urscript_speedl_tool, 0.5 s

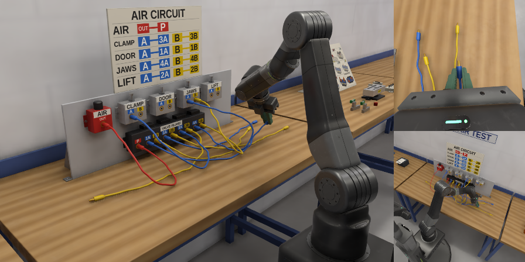R 282 470 1422, 32 86 39, 77 0 -63, 12. Base. Camera 555, 0 34 94, 100 1 0

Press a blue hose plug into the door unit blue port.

speedl(in_tool([0.013, -0.057, -0.254, 0.25, 0.01, -0.41]), a=5)
rq_move(255)
set_base([0.000, 0.000, 0.000])
